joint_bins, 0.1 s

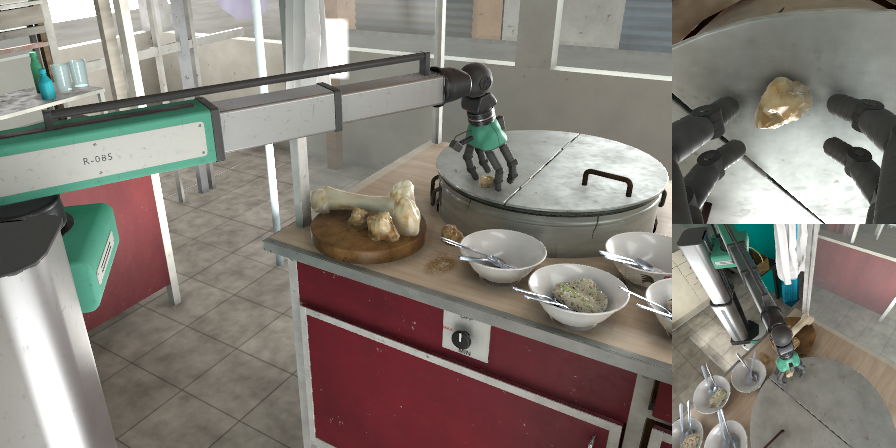R joints 72 217 221 0 -74 -90, 359 -935 140, 9 -26 -96, 95 31 0, 62, tips 18 -39 147, 18 39 147, -18 39 147, -18 -39 146. Torso joints 947. Camera -937 -371 707, 89 -13 -44, -17 -99 -4

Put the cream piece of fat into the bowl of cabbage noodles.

128 128 128 128 128 128 106 128 135 128 128 121 128 128 121 128 128 135 128 128
